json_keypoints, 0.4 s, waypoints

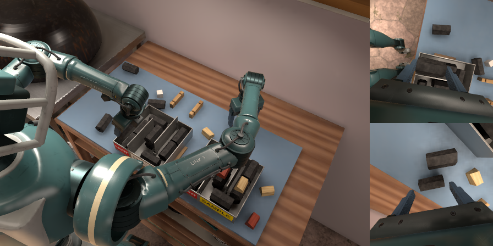R 582 -433 78, 0 0 -100, -56 83 0, 87. L 376 -46 147, 10 36 -93, 96 -27 0, 70. Base. Camera -118 -409 944, 57 17 -80, 30 -95 1
{"right": {"points": [582.0, -433.6, 198.2, 611.9, -477.6, 78.1, 552.1, -389.1, 78.2]}, "left": {"points": [364.3, -89.2, 258.7, 419.7, -58.3, 147.3, 333.3, -33.7, 147.4]}, "base": [0.0, 0.0, 0.000]}

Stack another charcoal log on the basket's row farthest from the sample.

{"right": {"points": [581.9, -433.8, 178.3, 612.0, -477.9, 58.3, 552.1, -389.4, 58.4]}, "left": {"points": [364.0, -89.2, 228.9, 417.0, -57.8, 117.6, 335.4, -34.4, 117.7]}, "base": [-0.1, 0.1, 0.000]}
